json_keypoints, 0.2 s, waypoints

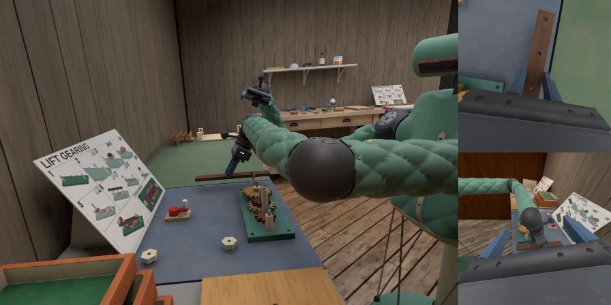R 654 -301 317, 22 96 -17, 91 -14 39, 110. L 788 -144 60, 50 2 -86, 4 -100 0, 33. Base. Camera 760 763 380, 2 -97 -25, -100 0 -7
{"right": {"points": [628.2, -416.2, 337.8, 595.1, -292.1, 291.9, 713.4, -309.7, 342.9]}, "left": {"points": [727.9, -146.1, 163.8, 789.1, -170.3, 60.0, 787.1, -117.5, 60.0]}, "base": [0.0, 0.0, 0.000]}

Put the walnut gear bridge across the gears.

{"right": {"points": [628.1, -415.9, 338.2, 595.0, -291.8, 292.0, 713.2, -309.3, 343.2]}, "left": {"points": [721.6, -127.1, 204.9, 781.1, -140.6, 101.0, 782.3, -120.6, 101.1]}}
